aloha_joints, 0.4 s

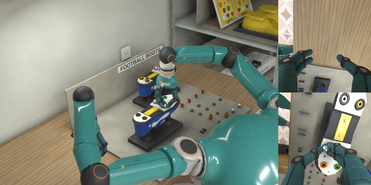R joints 138 37 -70 87 -72 100 -130, 469 49 170, 3 3 -100, 84 54 4, 7, tips 0 -12 145, 12 13 147, -12 12 147. L joints 141 122 -83 114 -68 112 49, 349 458 177, 0 -1 -100, 91 41 0, 62, tips 0 40 145, 12 -39 146, -12 -39 147. Torso joints 332. Base. Camera -741 850 1076, 76 -42 -50, -51 -86 -5
[2.469, 2.137, -1.445, 1.983, -1.182, 1.958, 0.856, 0.49, 0.000, 0.040, 0.145, 0.012, -0.039, 0.146, -0.012, -0.039, 0.147, 2.413, 0.650, -1.223, 1.512, -1.258, 1.741, -2.266, 0.06, 0.000, -0.012, 0.145, 0.012, 0.013, 0.147, -0.012, 0.012, 0.147, 0.332, 0.000, 0.000, 0.000]

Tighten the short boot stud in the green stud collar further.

[2.470, 2.134, -1.444, 1.986, -1.180, 1.959, 0.862, 0.50, 0.000, 0.041, 0.145, 0.012, -0.039, 0.146, -0.012, -0.039, 0.147, 2.451, 0.661, -1.275, 1.520, -1.235, 1.721, -1.941, 0.00, 0.000, 0.008, 0.135, 0.012, -0.004, 0.140, -0.012, -0.005, 0.139, 0.332, 0.000, 0.000, 0.000]
